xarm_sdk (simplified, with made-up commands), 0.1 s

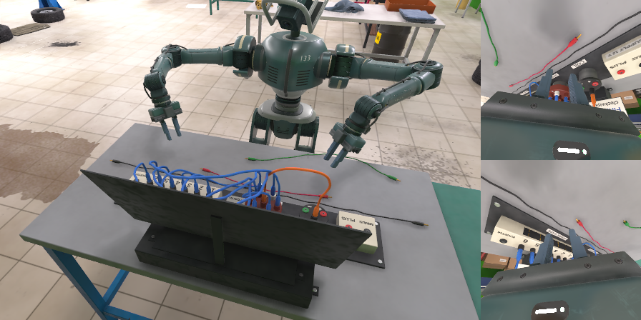R 493 -376 148, 22 31 -92, -81 59 0, 32. L 493 217 158, 24 -33 -91, 82 58 1, 32. Base. Camera 1279 110 779, -73 -20 -65, -27 96 1
right.set_servo_cartesian([493.0, -376.0, 147.9, 179.7, 22.6, -126.0])
right.set_gripper_position(245)
left.set_servo_cartesian([493.1, 217.2, 157.7, 179.6, 23.8, 125.0])
left.set_gripper_position(245)
base.move(0.0, 0.0, 0.0)

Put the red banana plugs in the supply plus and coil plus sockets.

right.set_servo_cartesian([481.8, -363.6, 139.3, 179.4, 15.0, -121.2])
left.set_servo_cartesian([483.2, 226.5, 147.8, 179.7, 15.7, 120.0])
base.move(0.1, 0.0, 0.0)
